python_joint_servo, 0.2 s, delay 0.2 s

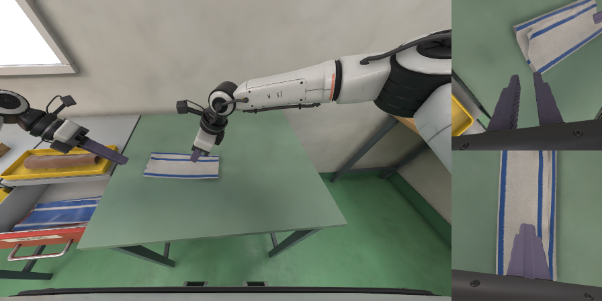R joints 103 8 -112 84 -69 46 -12, 481 110 906, 7 42 -90, 99 -16 0, 0. L joints 51 69 -46 83 111 -87 -10, 463 351 914, 4 -58 -81, -33 -77 54, 21. Torso joints 347. Base. Head 0 48. Camera 149 0 1314, 67 0 -74, 0 -100 0
right.servo_j([1.790, 0.134, -1.962, 1.471, -1.213, 0.806, -0.214])
right.gripper.move(0.000)
left.servo_j([0.887, 1.210, -0.810, 1.455, 1.944, -1.511, -0.168])
left.gripper.move(0.021)
torso.move(0.347)
base.move(0.000, 0.000, 0.000)
head.move(-0.001, 0.839)

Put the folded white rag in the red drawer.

right.servo_j([1.692, 0.061, -1.905, 1.332, -1.187, 0.812, -0.377])
right.gripper.move(0.001)
left.servo_j([0.661, 1.386, -0.772, 1.405, 2.291, -1.458, -0.255])
left.gripper.move(0.029)
